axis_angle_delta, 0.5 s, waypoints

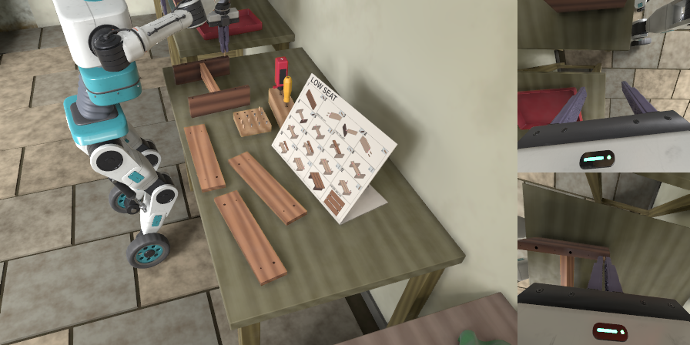R 541 81 124, 0 0 -100, 100 -8 0, 6. L 419 340 219, 0 0 -100, -100 0 0, 86. Base. Camera -66 -1476 998, 32 64 -70, 90 -44 0

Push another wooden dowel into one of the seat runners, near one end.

right position: 0.0 0.0 -0.7; rotation: 0.71 -0.67 -0.21 0.1; gripper: 0.0
left position: 0.0 0.0 0.0
base: 0.0 0.0 0.0
